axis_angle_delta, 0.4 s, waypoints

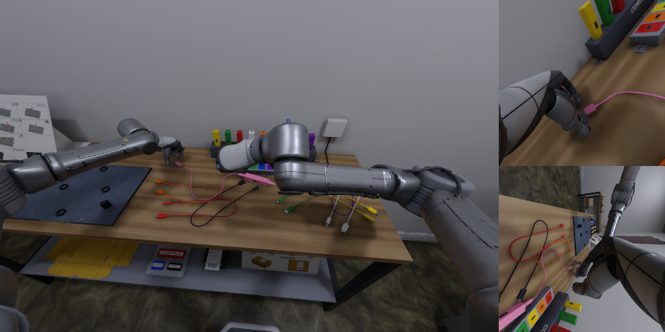R 550 96 186, 70 25 -67, -34 94 0, 15, tips 15 29 134, 17 73 136, 6 47 80, -11 44 72. L 733 382 21, 0 1 -100, -92 38 1, 13, tips 16 -30 122, 18 -72 124, 7 -47 80, -11 -43 71. Base. Head 4 42. Camera 139 8 557, 74 5 -68, 7 -100 0

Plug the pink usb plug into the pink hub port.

right position: -0.1 0.1 0.1; rotation: 0.08 -0.17 -0.98 0.3; gripper: 1.4; thumb: 0.0 0.0 0.0; index: 0.0 0.0 0.0; middle: 0.0 -0.1 -0.1; ring: 0.0 0.0 0.0
left position: 0.0 0.0 -1.8; rotation: -0.55 0.13 -0.82 0.8; gripper: 1.3; thumb: 0.0 0.0 0.0; index: 0.0 0.0 0.0; middle: 0.0 0.0 0.0; ring: 0.0 0.0 0.0
base: 0.0 0.0 0.0
head: -0.1 0.0
